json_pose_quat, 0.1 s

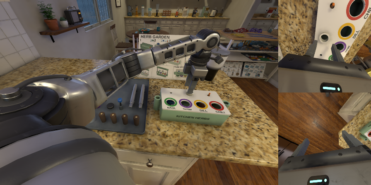R 380 -320 339, 0 0 -100, 0 100 0, 110. L 552 192 128, 0 0 -100, -78 -62 0, 47. Base. Head 46 40. Camera 99 61 438, 53 55 -64, 72 -69 0
{"right": {"position": [0.380, -0.320, 0.339], "rotation": [0.001, 0.000, 1.000, 0.001], "gripper": 0.110}, "left": {"position": [0.552, 0.192, 0.128], "rotation": [0.001, 0.900, -0.436, -0.001], "gripper": 0.047}, "base": [0.000, 0.000, 0.000], "head": [0.804, 0.698]}

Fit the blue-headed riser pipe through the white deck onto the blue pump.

{"right": {"position": [0.380, -0.319, 0.340]}, "left": {"position": [0.518, 0.223, 0.136], "rotation": [0.001, 0.876, -0.483, -0.001], "gripper": 0.044}}
